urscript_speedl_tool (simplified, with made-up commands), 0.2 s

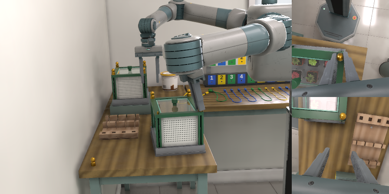R 3 349 1662, 0 100 0, -100 0 1, 60. L 193 394 1332, 23 97 8, 29 0 -96, 17. Base. Camera 586, -1 25 97, 100 5 0

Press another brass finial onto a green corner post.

right: speedl(in_tool([-0.001, -0.003, -0.002, 0.00, 0.00, 0.00]), a=5)
right: rq_move(136)
left: speedl(in_tool([-0.006, -0.005, 0.050, 0.00, 0.00, 0.00]), a=5)
left: rq_move(255)
set_base([0.000, 0.000, 0.00])
